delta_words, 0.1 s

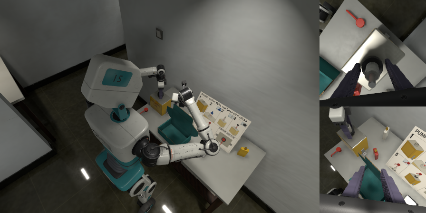R 135 895 784, -1 86 50, 98 10 -15, 42. L 7 1074 1049, 0 100 0, -3 0 100, 65. Base. Camera 1252, 0 76 65, 100 0 0

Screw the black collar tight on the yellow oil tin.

R right 0 L ccw 27 B500500500
